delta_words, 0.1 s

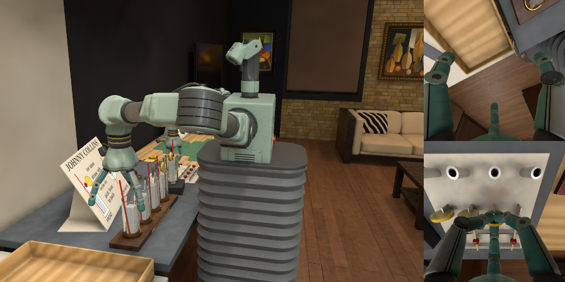R -207 606 1783, 0 100 0, 68 0 74, 4, tips 0 -10 145, 7 3 145, -11 6 147. L -240 398 856, 0 100 0, 21 0 98, 142, tips 0 82 147, 71 -41 147, -71 -41 147. Base. Camera 670, 0 26 97, 100 -1 0

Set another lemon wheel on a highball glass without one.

R left 1 up 42 near 9 close 4t500504498i492503498m512491493 L right 0 B500500500
